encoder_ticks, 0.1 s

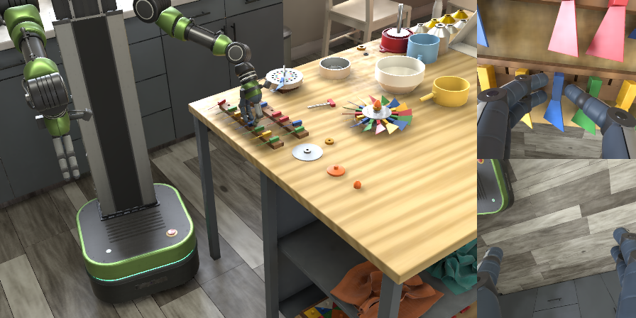R joints -4 55 20 3 -115 5, 660 -172 1046, 0 0 -100, 100 0 0, 126, tips 0 -75 146, 12 74 147, -12 74 147. L joints 45 -8 81 29 -43 131, 355 445 838, -4 -1 -100, 98 22 -4, 19, tips 0 19 145, 12 -18 146, -12 -18 146. Torso joints 837. Base. Camera 1911 -129 1810, -78 26 -56, 35 93 -6
1999,2672,2279,2082,739,2100,126,0,-75,146,12,74,147,-12,74,147,2558,1953,2969,2377,1558,3544,19,0,19,145,12,-18,146,-12,-18,146,837,0,0,2048

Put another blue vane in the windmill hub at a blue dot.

1999,2672,2280,2082,738,2100,126,0,-75,146,12,74,147,-12,74,147,2558,1957,2954,2383,1569,3535,19,0,19,145,12,-17,147,-12,-17,147,837,0,0,2048
